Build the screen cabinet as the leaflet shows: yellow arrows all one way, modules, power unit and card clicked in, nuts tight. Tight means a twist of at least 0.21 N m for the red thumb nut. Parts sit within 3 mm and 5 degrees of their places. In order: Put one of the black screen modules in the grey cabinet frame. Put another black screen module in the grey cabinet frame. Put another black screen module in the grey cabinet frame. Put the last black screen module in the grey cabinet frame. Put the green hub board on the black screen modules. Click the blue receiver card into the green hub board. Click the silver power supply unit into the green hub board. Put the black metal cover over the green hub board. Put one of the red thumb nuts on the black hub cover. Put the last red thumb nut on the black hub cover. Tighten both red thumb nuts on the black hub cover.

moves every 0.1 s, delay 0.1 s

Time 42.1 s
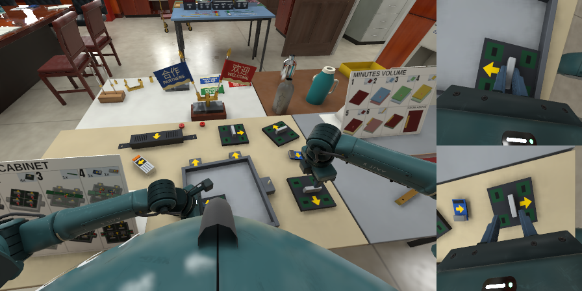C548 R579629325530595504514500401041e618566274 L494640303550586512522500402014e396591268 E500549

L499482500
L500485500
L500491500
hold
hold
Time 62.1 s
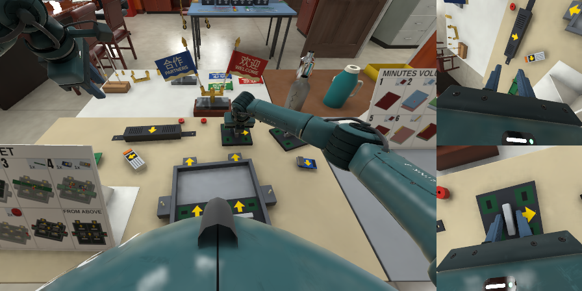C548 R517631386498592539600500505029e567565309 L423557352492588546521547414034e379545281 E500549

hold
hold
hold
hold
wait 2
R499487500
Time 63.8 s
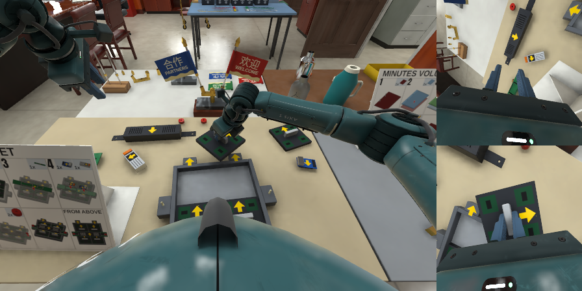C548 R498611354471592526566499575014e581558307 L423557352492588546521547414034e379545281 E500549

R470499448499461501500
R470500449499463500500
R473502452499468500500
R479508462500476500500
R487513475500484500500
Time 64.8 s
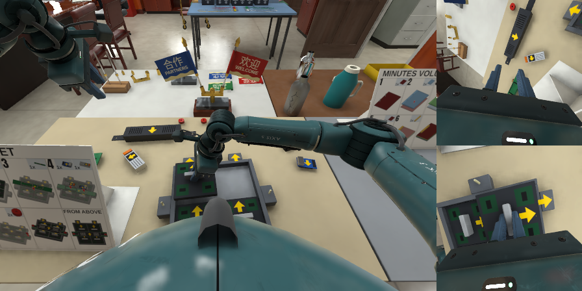C548 R479618321461592494488501599014e574563308 L423557352492588546521547414034e379545281 E500549

R500503500
R500501500
hold
R500500500
R500500500
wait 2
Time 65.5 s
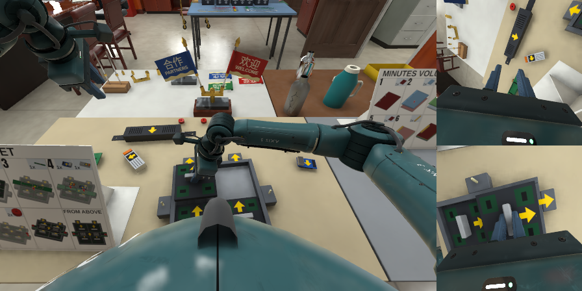C548 R479620321461592494488501599014e573564308 L423557352492588546521547414034e379545281 E500549

R501500500
R501502499501501500500
R501504499
R501505499
R501504500
R500503500
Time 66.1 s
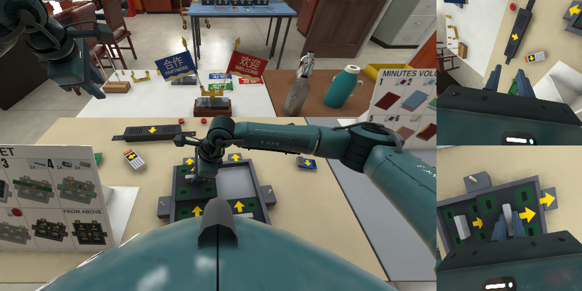C548 R479621320461592495489500599014e574565307 L423557352492588546521547414034e379545281 E500549

R500502500
R500502500
R500503500
R500503500
R499503500
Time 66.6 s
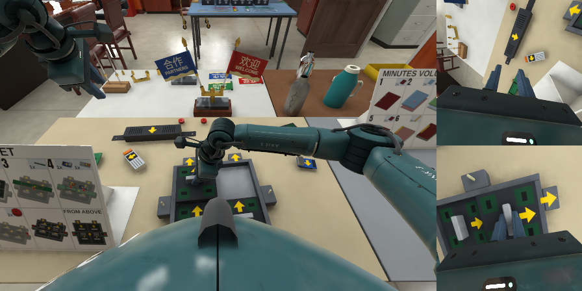C548 R479623320461592495489500599014e574566307 L423557352492588546521547414034e379545281 E500549

R499503501
R499504501
R499505501
R500505500
R500505500
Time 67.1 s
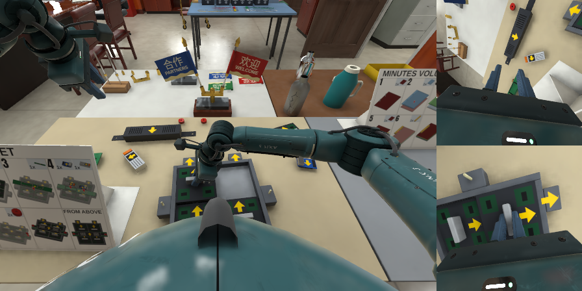C548 R479625321461592495489500599014e573567307 L423557352492588546521547414034e379545281 E500549

R500505500
R500505500
R500505500
R500505500
R500505500
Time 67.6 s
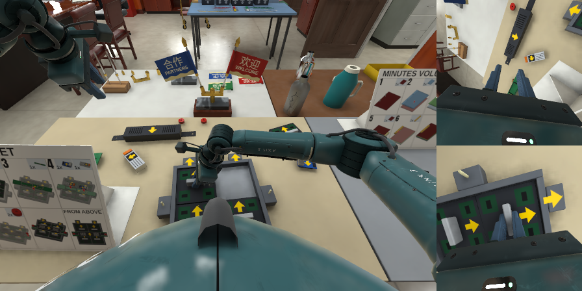C548 R479628321461592495489500599014e573568306 L423557352492588546521547414034e379545281 E500549

hold
hold
R500501500
R500499500
hold
hold
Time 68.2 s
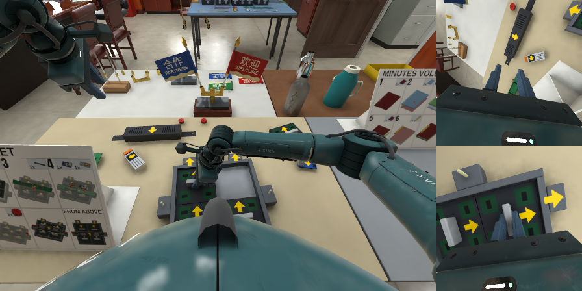C548 R479629321461592495489500599014e573568306 L423558352492588546521547414034e379545281 E500549

hold
hold
R500498500
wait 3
R500500500500500500520
hold
R501501500
hold
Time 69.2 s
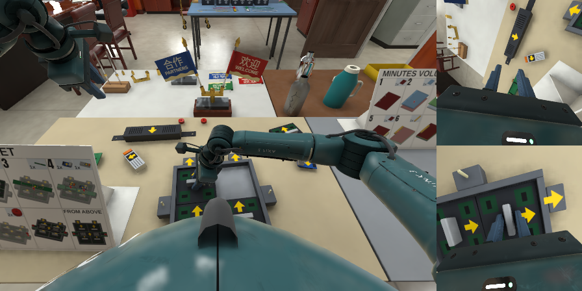C548 R479629321461592495489500599030e573568306 L423557352492588546521547414034e379545281 E500549

hold
hold
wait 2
R505486501
R512471504500501500500
R526465512500506499500
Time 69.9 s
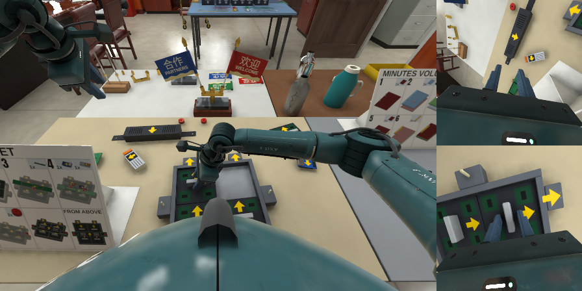C548 R480625321461592496489500599034e574568306 L423558352492588546521547414034e379545281 E500549

R540469519499511497540
R550479526498516497540
R554489529499519497540
R555495531499521496537
R556496532499523496500e530488486
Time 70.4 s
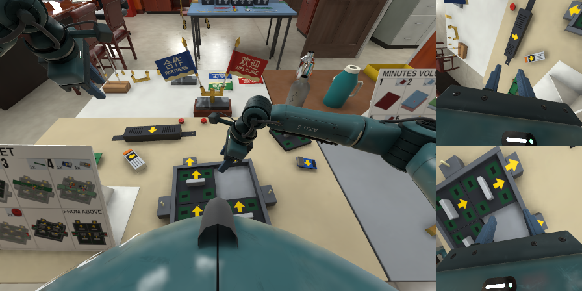C548 R504613334465594504515501599062e591559303 L423557352492588546521547414034e379545281 E500549

R556497532500524497500e528489485
R556497532500525498500e526491484
R556496532501525499500e523492484
R556496532501525499500
R556496532502525500500
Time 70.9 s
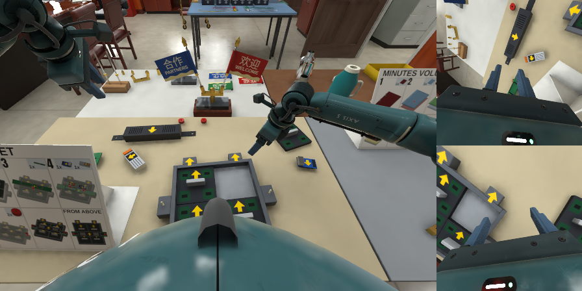C548 R535611351474595518558500582086e605553295 L423557352492588546521547414034e379545281 E500549

R556496532502524501500
R556496531502523501500
R555496531503522502500
R551497529503518502500
R545499526502515502500
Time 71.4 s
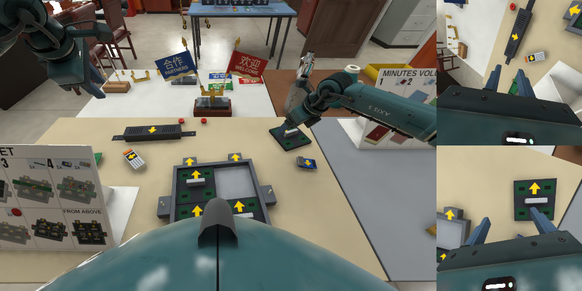C548 R565609368483594531587500550086e613551288 L423557352492588546521547414034e379545281 E500549

R534503522502511501500
R522508517502507501500
R510510511501504500500
R502510507
R498509504
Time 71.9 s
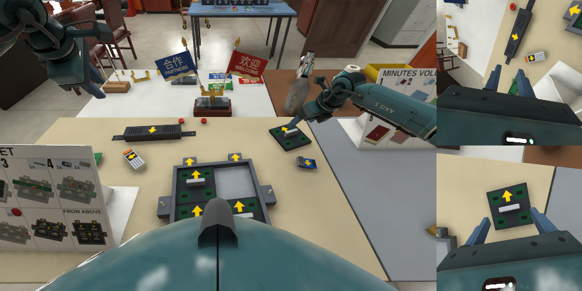C548 R578612378486593535593500536086e612552288 L423557352492588546521547414034e379545281 E500549

R499507502
R499504501
R499503501
hold
hold
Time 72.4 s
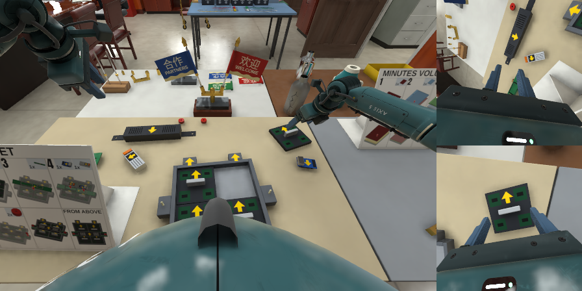C548 R577615379486592535593500536086e611554290 L423557352492588546521547414034e379545281 E500549

hold
R499511501500500500489
R498523502
R497530505
R497529508
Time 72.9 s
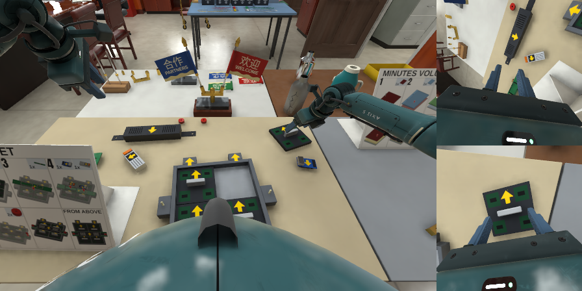C548 R577622379486593535593500536074e609556290 L423557352492588546521547414034e379545281 E500549

R497524508
R498517506
R499508503
hold
hold
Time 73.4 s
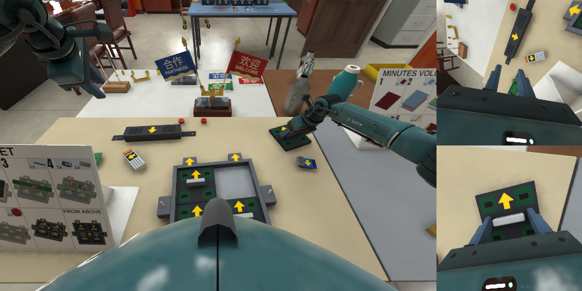C548 R575631382486593535593500537075e604561293 L423557352492588546521547414034e379545281 E500549

R500500500500500500460
R500500500500500500460
R500500500500500500460
R500500500500500500460
R500500500500500500490
R500500500500500500490
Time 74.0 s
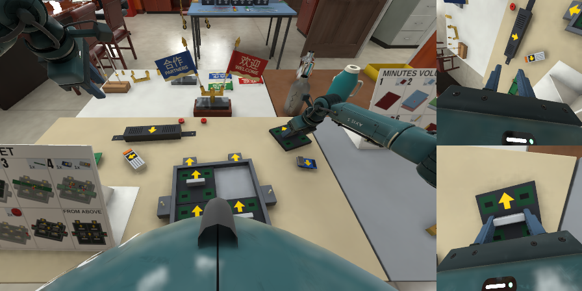C548 R575631382486593535593500537059e604561293 L423557352492588546521547414034e379545281 E500549

R500500500500500500490
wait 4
R500489500
R499476499
R492462493500501500500
R483457485e514479495
R472466474500503500500
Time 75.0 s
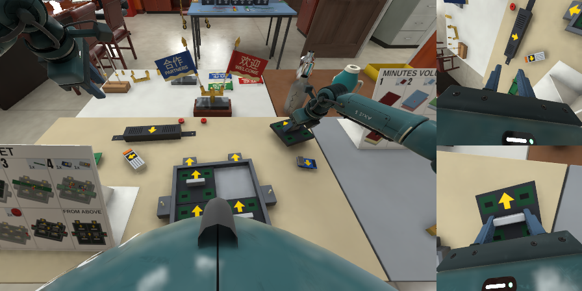C548 R573619380487592536593499536059e607557292 L423557352492588546521547414034e379545281 E500549

R461480465499504500500
R456492461499505500500
R454497460500505500500
R454500459500506500500
R454499459499506500500
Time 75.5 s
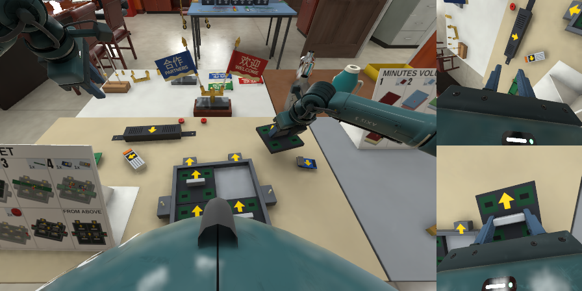C548 R552612361490592537596499528059e612553289 L423557352492588546521547414034e379545281 E500549

R454498460499506500500
R454498460500506500500
R455499460500505501500
R455499461500505501500
R458501464500505500500
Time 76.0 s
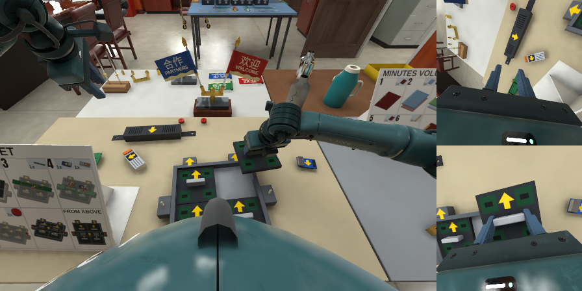C548 R527611339493592538598500517059e604557295 L423557352492588546521547414034e379545281 E500549

R463503468500504500500
R473508476e476508511
R483513484499501500500
R492515493
R497514498
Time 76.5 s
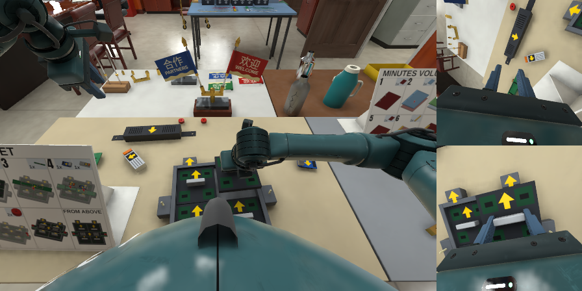C548 R512615326495593537599500512059e590563302 L423557352492588546521547414034e379545281 E500549

R500511500
R501508500
R501506500
R500503500
R500501500
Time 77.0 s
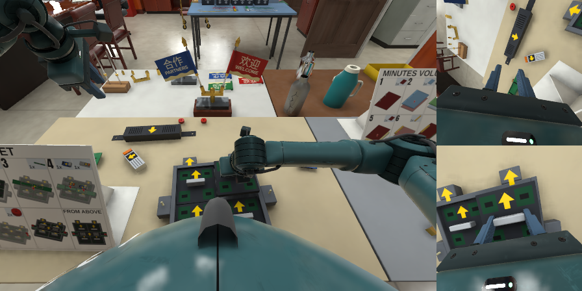C548 R512620326495593537599500512059e590566301 L423557352492588546521547414034e379545281 E500549

R500500500
hold
R500500500
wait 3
R498501499501501501500
R497503499
R498505499
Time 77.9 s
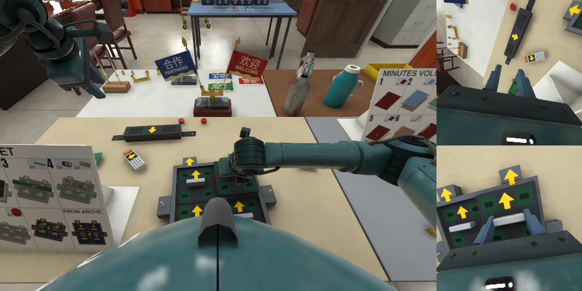C548 R511621325495592538599501511059e589566301 L423557352492588546521547414034e379545281 E500549

R500505500
R500504500
R500503500
R500502500
R500502500
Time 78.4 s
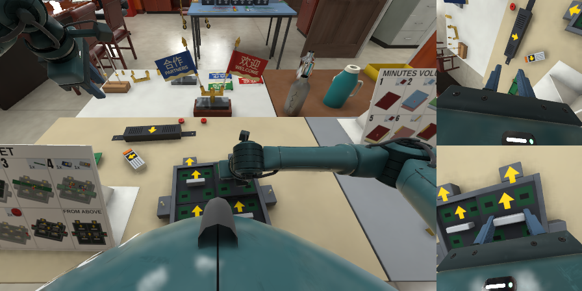C548 R511623325495592538599501511059e589568300 L423557352492588546521547414034e379545281 E500549

R501503501
R501504501
R501505501
R500505500
R500505500
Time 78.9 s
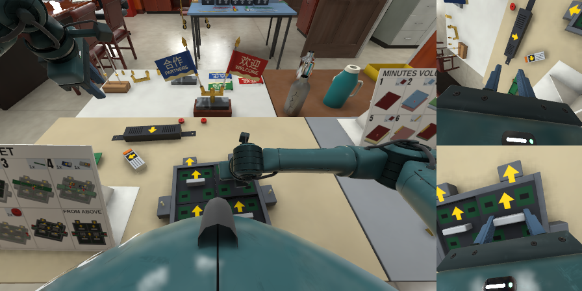C548 R512625326495592538599501511059e589569300 L423557352492588546521547414034e379545281 E500549

R500505500
R500505500
R500505500
R500505500
R500505500
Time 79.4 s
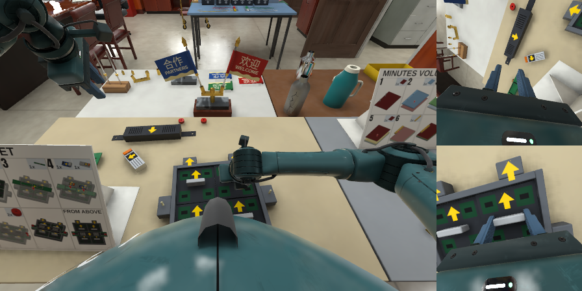C548 R512628326495592538599501511059e589570299 L423557352492588546521547414034e379545281 E500549

R500504500
hold
hold
R500501500
R500499500
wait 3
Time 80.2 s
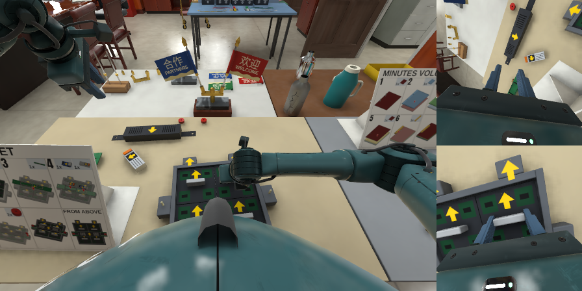C548 R512629326495592538599501511059e589570299 L423557352492588546521547414034e379545281 E500549

R500498500
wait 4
R500499500500500500520
R501498499
R503486497
R508471495
R522463498499500499500
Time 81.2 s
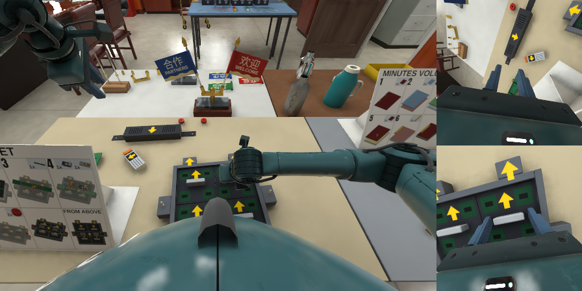C548 R512626325495592538599501512079e590569299 L423557352492588546521547414034e379545281 E500549

R537465502499500498500
R549473507499500497500e540472483
R556481510498501497500
R558485512498501496500
R558487512498501496500
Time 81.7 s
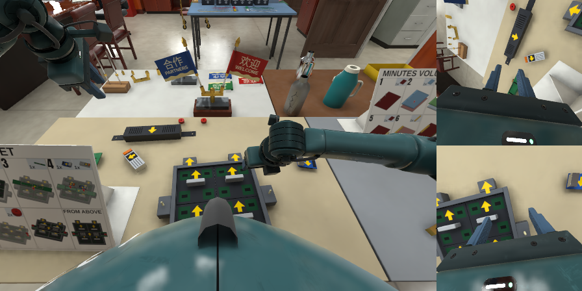C548 R533610328498593537599498511079e607557292 L423557352492588546521547414034e379545281 E500549

R559487513499501496500
R558487513499501497500
R553488511499500497500
R548490510499500497500
R538492509
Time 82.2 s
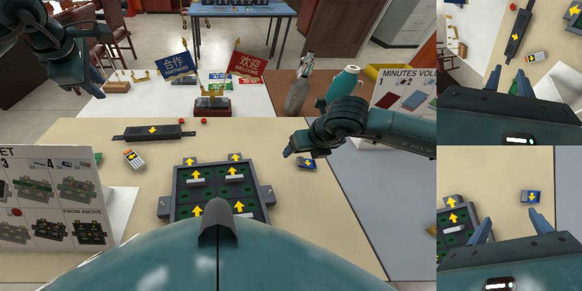C548 R563603334505594534599491510079e623548274 L423557352492588546521547414034e379545281 E500549

R529494506499501499500
R515496503
R505498501
hold
hold
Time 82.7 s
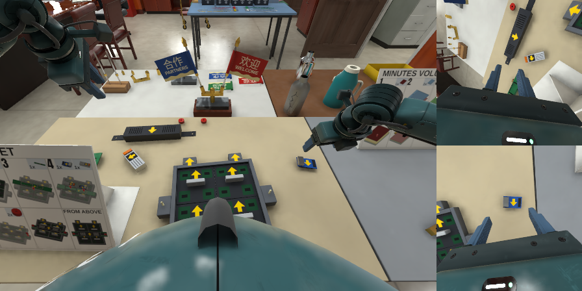C548 R576600337507594533599490509079e627545268 L423557352492588546521547414034e379545281 E500549

hold
hold
R499501500
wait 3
B500501500
B499503499
B498506498
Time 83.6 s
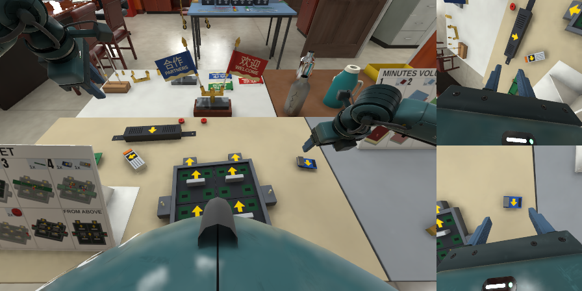C548 R576600337507594533599490509079e627545268 L423557352492588546521547414034e379545281 E500549

B498509497
B498512496
B497514495
B496517495
B496520494
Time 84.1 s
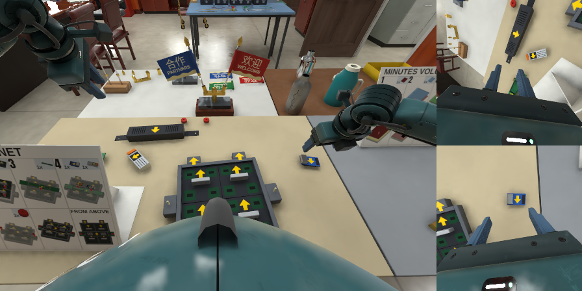C548 R576600337507594533599490509079e628545268 L423557352492588546521547414034e380545281 E500549

B495523493
B495525492
B494527491
B494530490
B494532490
